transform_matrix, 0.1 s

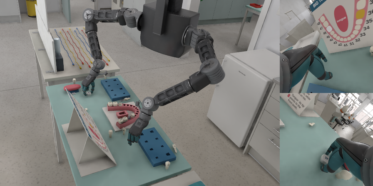R 332 -376 16, 0 0 -100, 99 -16 0, 25, tips 15 19 124, 15 74 125, 6 44 74, -10 40 66. L 576 206 95, 0 0 -100, -100 -2 0, 27, tips 15 -18 124, 15 -76 125, 6 -43 74, -10 -40 66. Base. Camera 1443 750 1082, -71 -44 -55, -58 81 9
right matrix: 0.159 0.987 0.003 0.332 0.987 -0.159 0.001 -0.376 0.001 0.002 -1.000 0.016; gripper: 0.025; thumb: 0.015 0.019 0.124; index: 0.015 0.074 0.125; middle: 0.006 0.044 0.074; ring: -0.010 0.040 0.066
left matrix: 0.015 -1.000 -0.002 0.576 -1.000 -0.015 -0.001 0.206 0.001 0.002 -1.000 0.095; gripper: 0.027; thumb: 0.015 -0.018 0.124; index: 0.015 -0.076 0.125; middle: 0.006 -0.043 0.074; ring: -0.010 -0.040 0.066
base: 0.000 0.000 0.000

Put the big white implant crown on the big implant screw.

right matrix: 0.159 0.987 0.003 0.333 0.987 -0.159 0.001 -0.376 0.001 0.003 -1.000 0.017; gripper: 0.022; thumb: 0.015 0.023 0.124; index: 0.015 0.070 0.125; middle: 0.006 0.044 0.075
left matrix: 0.016 -1.000 -0.002 0.576 -1.000 -0.015 -0.001 0.206 0.001 0.002 -1.000 0.095; thumb: 0.015 -0.017 0.124
